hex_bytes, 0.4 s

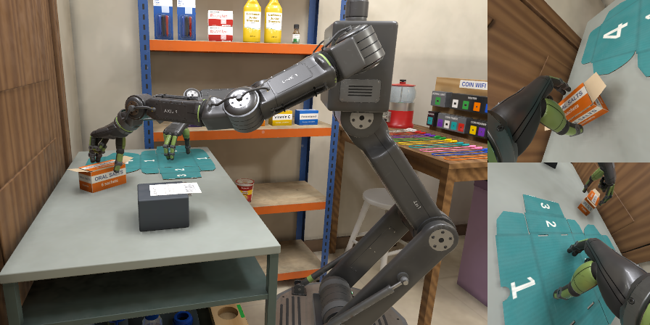R -235 346 1414, 1 100 0, -50 0 -86, 88, tips 15 -5 124, 23 98 126, 6 98 125, -10 40 66, -22 39 60. L -400 303 1102, -25 97 -8, 82 16 -55, 79, tips 15 0 124, 24 -94 126, 6 -94 125, -10 -40 66, -21 -39 59. Base. Camera 372, 0 26 97, 100 -2 0

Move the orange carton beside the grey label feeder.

8027FD84E80080080014F80080080080080080080080080080080080080080080081480F86C8008008002C9800800800800800800800800800800800800800800800800800800
